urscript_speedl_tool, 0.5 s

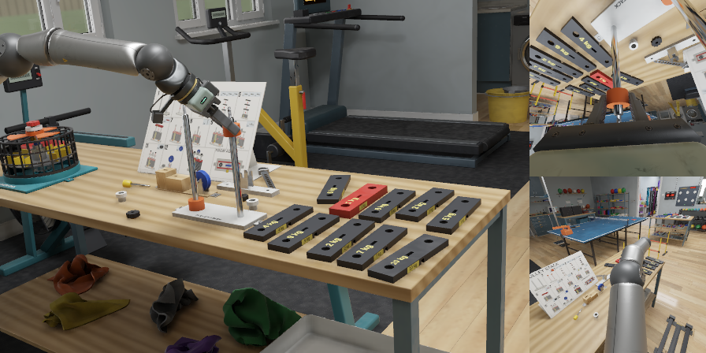R -104 287 1383, 62 74 27, -40 0 92, 38. Base. Camera 1294, -3 28 96, 100 9 0

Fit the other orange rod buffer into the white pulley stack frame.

speedl(in_tool([0.137, 0.000, 0.150, 0.00, 0.00, 0.00]), a=5)
rq_move(190)
set_base([0.000, 0.000, 0.000])
